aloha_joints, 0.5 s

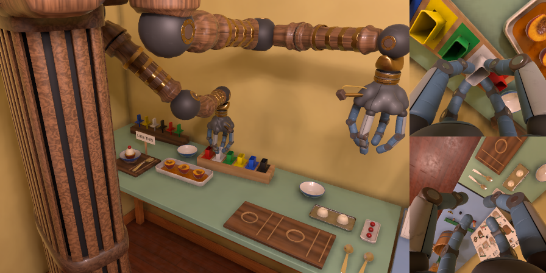R joints -19 82 87 111 -83 -96 -96, 554 -549 470, 0 0 -100, 100 9 0, 55, tips 0 -37 179, 27 0 179, 0 37 179, -27 0 179. L joints -51 46 92 80 -47 -83 -7, 670 210 104, -2 -1 -100, -90 -44 2, 40, tips 0 29 178, 20 -1 178, 0 -30 178, -20 0 178. Torso joints 587. Base. Camera -351 -918 898, 57 70 -43, 78 -63 1
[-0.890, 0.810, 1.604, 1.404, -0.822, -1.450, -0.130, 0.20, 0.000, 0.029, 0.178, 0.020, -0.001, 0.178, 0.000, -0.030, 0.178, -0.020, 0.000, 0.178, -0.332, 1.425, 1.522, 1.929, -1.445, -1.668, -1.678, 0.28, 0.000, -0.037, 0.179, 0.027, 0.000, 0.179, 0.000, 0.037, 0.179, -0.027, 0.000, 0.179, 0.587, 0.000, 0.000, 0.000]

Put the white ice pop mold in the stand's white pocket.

[-0.883, 0.801, 1.605, 1.380, -0.814, -1.431, -0.121, 0.13, 0.000, 0.015, 0.170, 0.007, -0.001, 0.171, 0.000, -0.010, 0.169, -0.007, -0.001, 0.171, -0.332, 1.425, 1.522, 1.929, -1.444, -1.668, -1.678, 0.28, 0.000, -0.037, 0.179, 0.027, 0.000, 0.179, 0.000, 0.037, 0.179, -0.028, 0.000, 0.179, 0.587, 0.000, 0.000, 0.000]
